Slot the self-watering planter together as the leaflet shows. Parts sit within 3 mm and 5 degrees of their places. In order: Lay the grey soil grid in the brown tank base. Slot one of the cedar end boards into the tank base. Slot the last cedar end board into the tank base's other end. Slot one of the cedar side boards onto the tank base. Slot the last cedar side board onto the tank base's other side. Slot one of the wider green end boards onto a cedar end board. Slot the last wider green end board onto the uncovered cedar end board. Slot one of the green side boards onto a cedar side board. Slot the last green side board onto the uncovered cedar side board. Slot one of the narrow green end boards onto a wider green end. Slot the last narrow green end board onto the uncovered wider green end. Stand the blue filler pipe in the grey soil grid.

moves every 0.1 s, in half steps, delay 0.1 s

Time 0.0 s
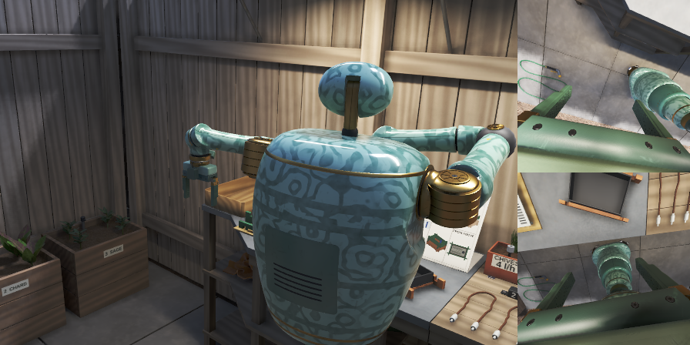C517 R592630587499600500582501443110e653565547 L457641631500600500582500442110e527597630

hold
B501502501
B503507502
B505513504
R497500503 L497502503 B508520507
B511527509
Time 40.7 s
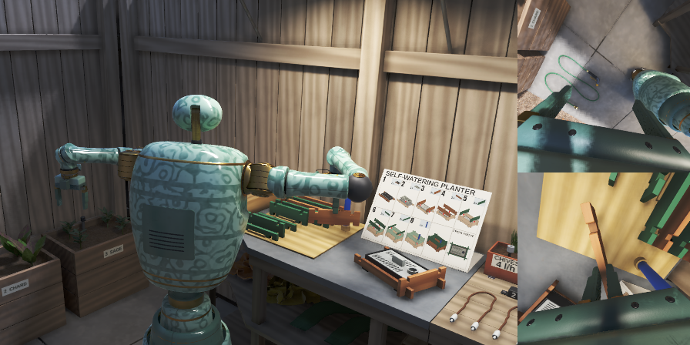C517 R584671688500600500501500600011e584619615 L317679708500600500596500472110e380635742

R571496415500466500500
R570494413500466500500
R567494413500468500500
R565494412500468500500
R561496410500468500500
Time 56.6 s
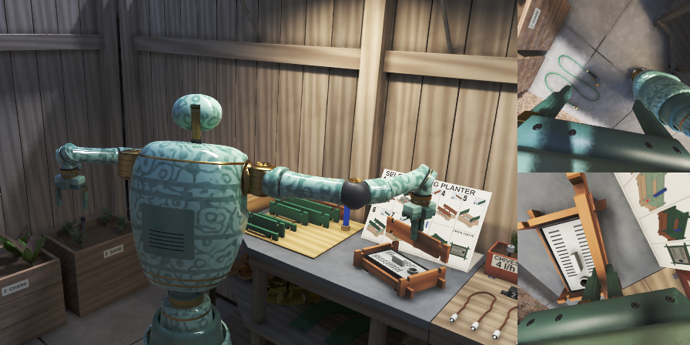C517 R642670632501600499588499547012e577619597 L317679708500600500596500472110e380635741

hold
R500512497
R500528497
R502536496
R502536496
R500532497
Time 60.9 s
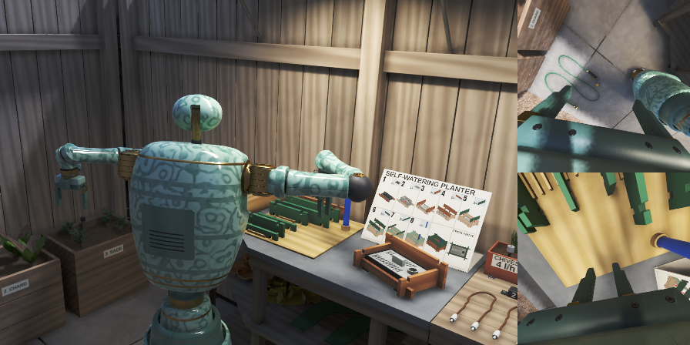C517 R568675697500600499575500567032e586623627 L317679708500600500596500472110e380635742

R486504611501492499500
R495504612501492499500e488514610
R500504612501492501500
R505504613503492500500
R510504614501494499500
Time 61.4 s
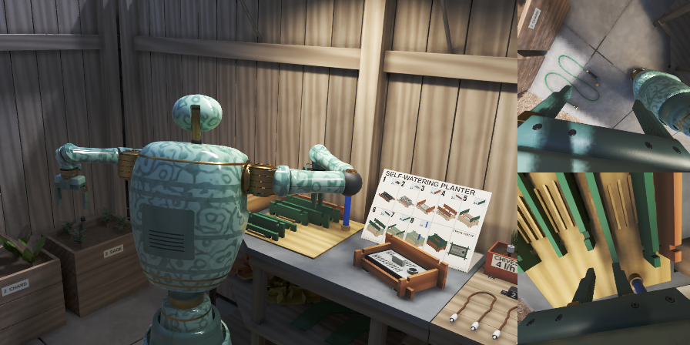C517 R566677726499600499570501572032e582628656 L317679708500600500596500472110e380635742

R516504614501494499500
R519504614501494499500
R519504608503492497500
R519504600503494497500
R517508577503496500500
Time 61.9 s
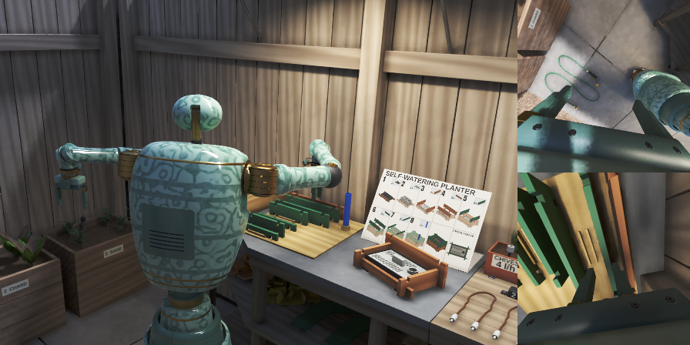C517 R570678755500600499565501576032e567630683 L317680708500600500596500472110e380635742

R514514553501496499500
R510514529
R508510514
R505506506
R504502502
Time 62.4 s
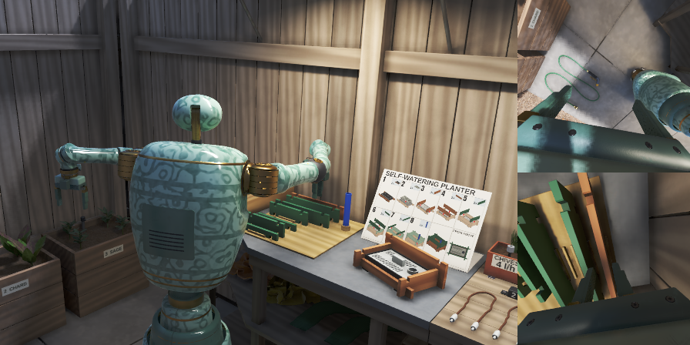C517 R571681763500600499564501577032e558630692 L317680708500600500596500472110e380635742

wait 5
R501498499
hold
R501498499
hold
hold
R500512500
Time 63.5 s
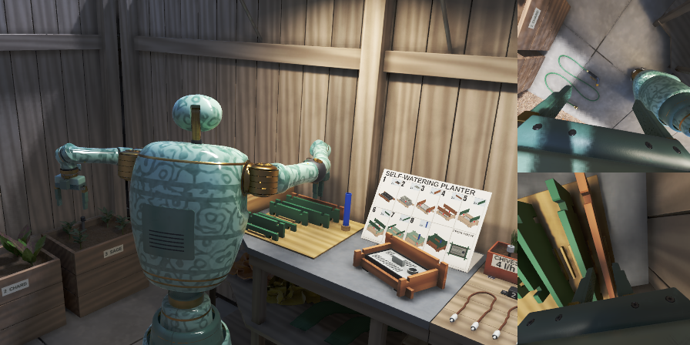C517 R572681763500600500564500577032e558630692 L317680708500600500596500472110e380635742

R500526500
R499532501
R500530500
R499524499
R500516497
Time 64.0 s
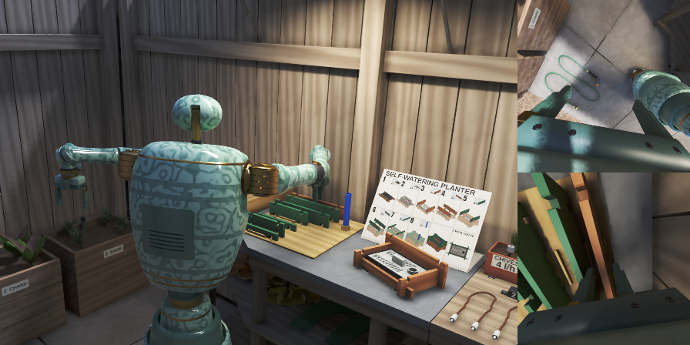C517 R572689763500600500564500577032e557633693 L317680708500600500596500472110e380635742

R500508500
hold
hold
hold
R500500497501500501468
hold
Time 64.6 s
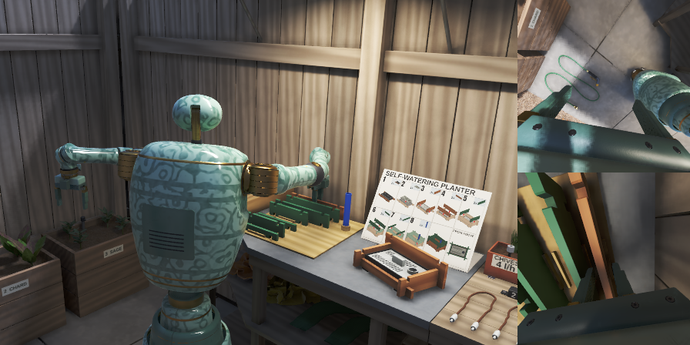C517 R572690764500600500564500577032e557634692 L317680708500600500596500472110e380635742

hold
R500498500
hold
hold
R500482500
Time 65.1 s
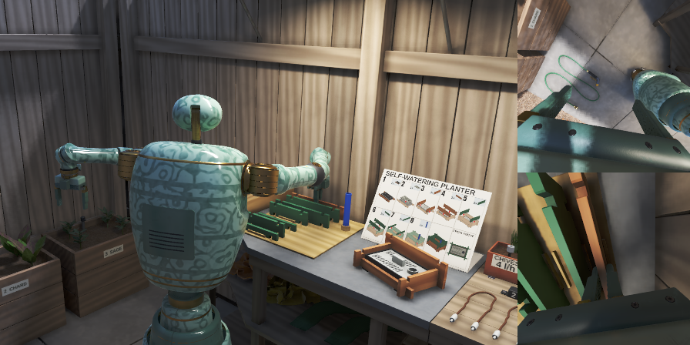C517 R572690763500600500564500577011e557634692 L317680708500600500596500472110e380635742

R501462499
R500434497
R499412496
R495398486
R488396473500502500500
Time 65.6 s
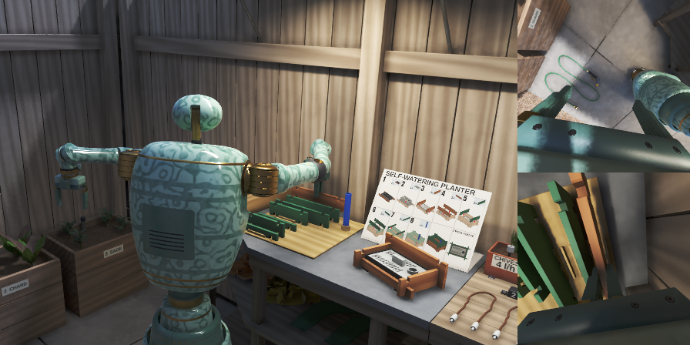C517 R572675763500600501564500577011e560626691 L317680708500600500596500472110e380635742

R479404451500504500500e548456455
R474410434
R471416425499504501500
R470422424499506501500
R469440417497506503500
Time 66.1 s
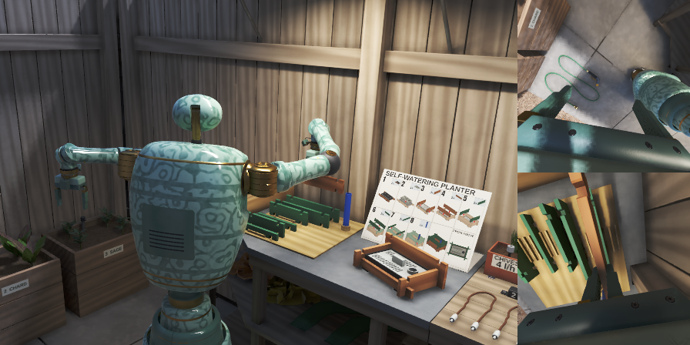C517 R566652749501600501566499575011e572615676 L317679708500600500596500472110e380635742

R466458408497506503500
R465484398499506501500
R466504393499506501500
R470516389497508503500
R474518387497508503500
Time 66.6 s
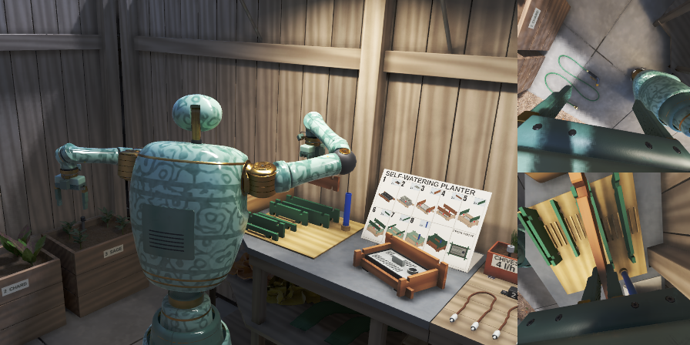C517 R557646724501600501570499571011e582612655 L317680708500600500596500472110e380635742

R478518386499508501500
R484518386499508501500
R493520387497508503500
R498520387497508503500
R508520388499508501500
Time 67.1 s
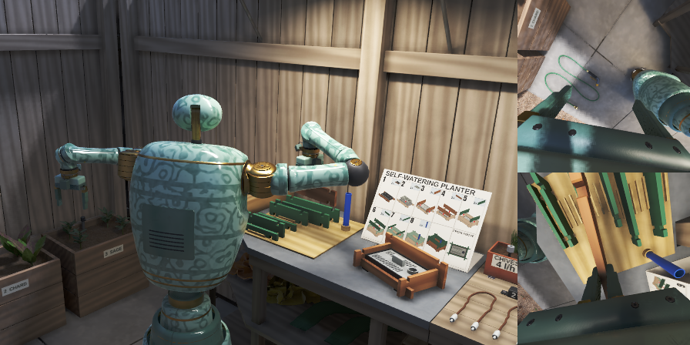C517 R554651695500600501575499566011e586616629 L317680708500600500596500472110e380635742

R518520387499508501500
R528520389499508501500
R538522394497508500500
R546522397497508500500
R554520400497508500500e436514379
